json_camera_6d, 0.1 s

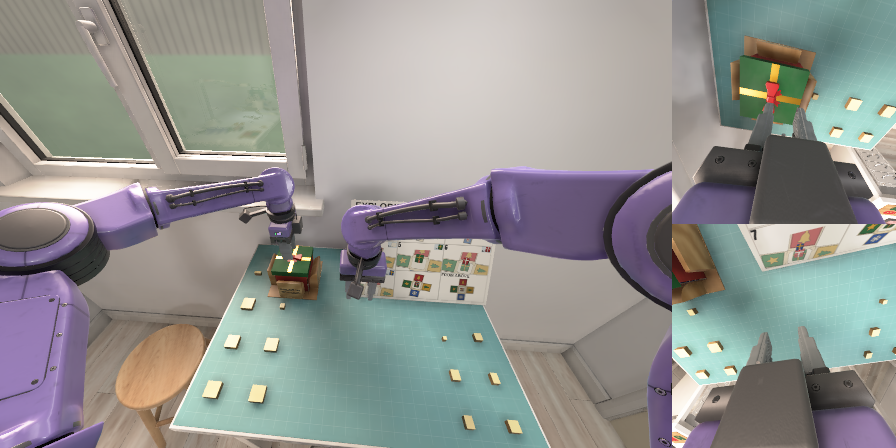R 57 165 542, 0 77 64, 100 4 -6, 40. L -134 75 638, 0 77 64, -6 64 -76, 31. Base. Camera 626, 0 -77 -64
{"right": {"position": [0.057, 0.165, 0.542], "rotation": [0.072, -0.634, 0.770, 0.997, 0.044, -0.057], "gripper": 0.040}, "left": {"position": [-0.134, 0.075, 0.638], "rotation": [0.998, 0.034, -0.044, -0.055, 0.642, -0.765], "gripper": 0.031}, "base": [0.000, 0.000, 0.000]}

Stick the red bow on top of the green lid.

{"right": {"position": [0.056, 0.165, 0.542], "rotation": [0.072, -0.635, 0.769, 0.997, 0.043, -0.058], "gripper": 0.040}, "left": {"position": [-0.138, 0.098, 0.578], "rotation": [0.998, 0.034, -0.044, -0.055, 0.634, -0.771], "gripper": 0.044}, "base": [0.000, 0.000, 0.000]}
